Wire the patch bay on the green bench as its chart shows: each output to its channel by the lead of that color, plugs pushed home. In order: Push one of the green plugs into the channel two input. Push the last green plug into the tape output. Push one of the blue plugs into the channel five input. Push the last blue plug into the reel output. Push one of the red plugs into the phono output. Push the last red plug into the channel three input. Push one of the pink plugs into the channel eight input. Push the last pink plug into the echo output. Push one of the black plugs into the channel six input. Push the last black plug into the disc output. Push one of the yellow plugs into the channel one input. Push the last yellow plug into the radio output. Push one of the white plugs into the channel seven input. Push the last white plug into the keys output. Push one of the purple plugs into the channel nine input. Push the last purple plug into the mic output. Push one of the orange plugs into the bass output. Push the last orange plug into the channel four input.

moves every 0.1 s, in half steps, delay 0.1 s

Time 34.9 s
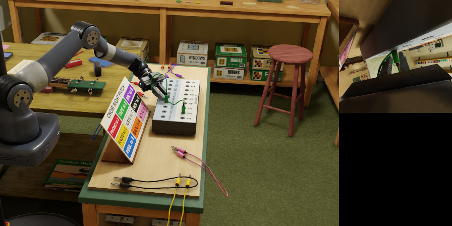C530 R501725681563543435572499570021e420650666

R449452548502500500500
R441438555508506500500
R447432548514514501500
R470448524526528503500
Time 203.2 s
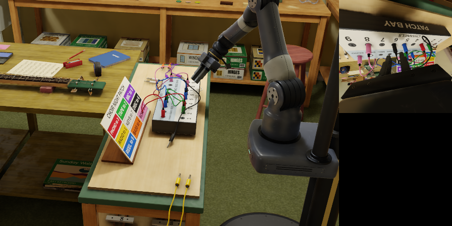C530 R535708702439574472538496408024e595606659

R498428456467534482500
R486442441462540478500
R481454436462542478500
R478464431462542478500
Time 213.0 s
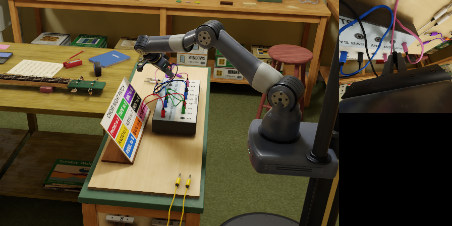C530 R507718721552577535444500583013e544644658

R500508498
R502508500
R502508500
hold
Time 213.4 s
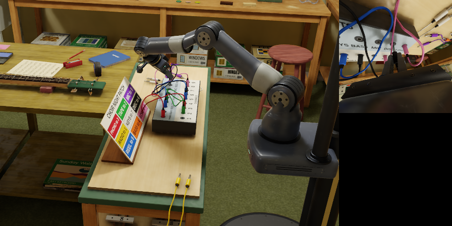C530 R507720721552578535444500583013e543645659

hold
R504498499
hold
R504500499500500498500
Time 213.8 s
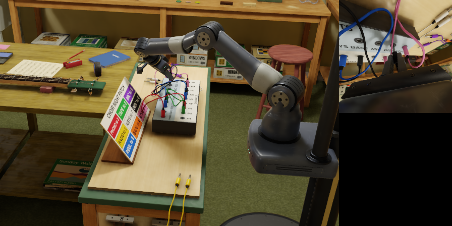C530 R507721721552578535444499583013e543644659

R502506499
R502514499
R502522499
R504526499
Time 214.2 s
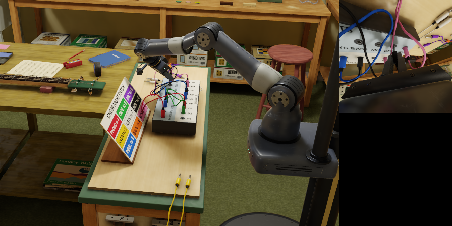C530 R506722721553577536444500583013e542646659

R504530499
R504532501
R504538501
R504544501
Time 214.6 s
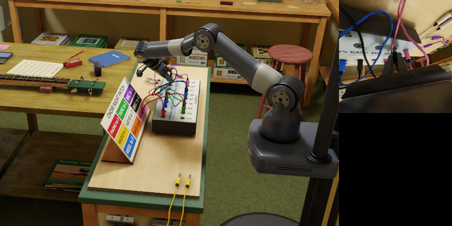C530 R507724721553577536444499583013e542648659

R504550501
R504554501
R504554501
hold
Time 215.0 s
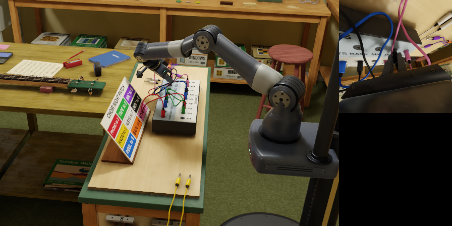C530 R507726721553576536444499583013e541649659

hold
hold
R502522499
R502512499
R502504499
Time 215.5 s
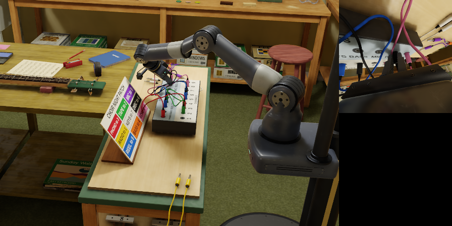C530 R507727721553577536444499583013e541649659

R502498499
R502496499
R502494499
hold
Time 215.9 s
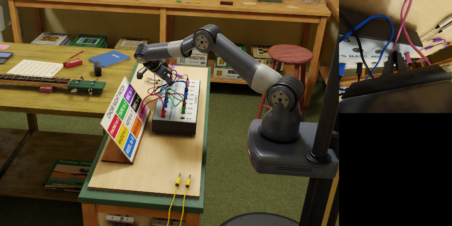C530 R507727721553577536444500583013e542648659

hold
R502496499500500500511
R502498499
hold
hold
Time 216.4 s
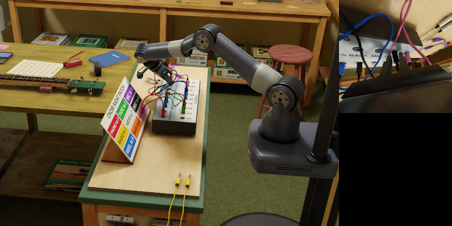C530 R507727721553577536444500583024e542648659

hold
hold
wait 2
R495490495
R488476489
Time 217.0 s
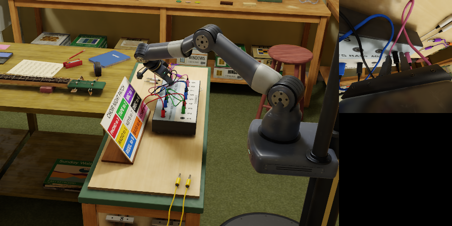C530 R507727721553577536444500583024e542648659

R476454482499500506500
R467434473494500509500
R464414464487496511500
R468406453481490510500
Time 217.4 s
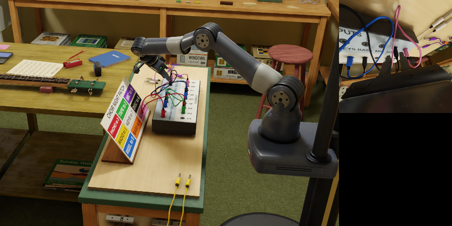C530 R502718718550580534444500583024e542645657

R493418436479476495500
R521440425481464479500
R533452417481458470500
R537464418479458468500
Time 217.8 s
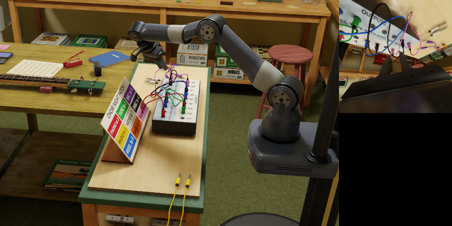C530 R500699702549582531429517568024e546630646

R537470416480456466500
R538470415479456468500
R536474412479456468500
R537476410479456468500
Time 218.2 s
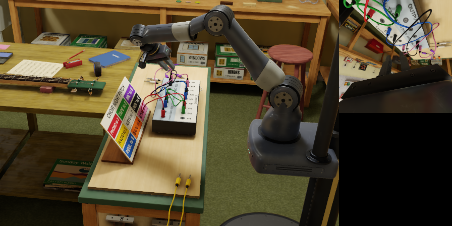C530 R508693684556574536418544537024e551619635

R535480408479458468500
R536482406479458468500
R533484401479456468500
R532486397479456468500
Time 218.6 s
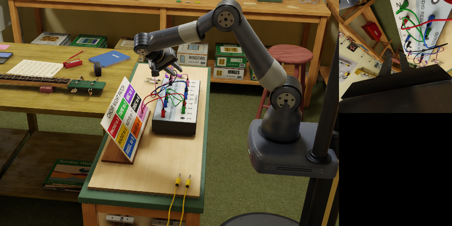C530 R515689664560566545425566502024e556612623

R530490396479458468500
R526492393479458468500
R523496390479456468500
R523500390479458468500
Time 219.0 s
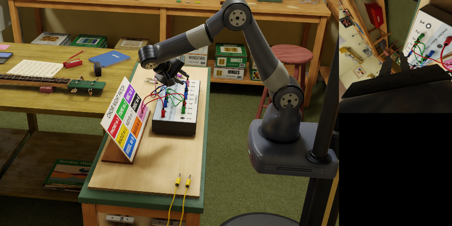C530 R521687641558560556448580469024e561608610

R521504390479458468500
R519506389479456468500
R515512390479458468500
R513516390479458468500
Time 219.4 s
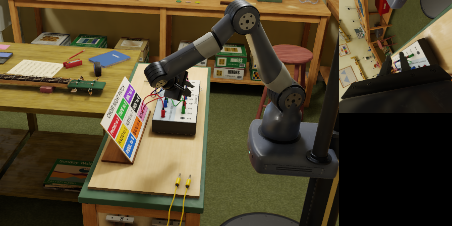C530 R526688616551555566483581444024e563608597

R509522395479458470500
R506526399479458470500
R504532400479458468500
R502538402479456468500
